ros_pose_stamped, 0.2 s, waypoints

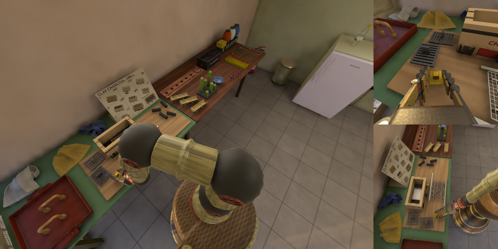R 508 284 45, 65 40 -65, 52 -85 0, 32. Base. Camera 30 147 951, 44 -38 -81, -66 -76 0
pose: {position: {x: 0.5084, y: 0.2843, z: 0.0454}, orientation: {x: -0.873, y: -0.247, z: -0.404, w: 0.114}}
gripper: {position: 0.0315}
base: {forward: 0.0000, left: 0.0000, turn_left: 0.000}

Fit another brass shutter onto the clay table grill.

gripper: {position: 0.0081}
base: {forward: -0.0001, left: -0.0001, turn_left: 0.000}
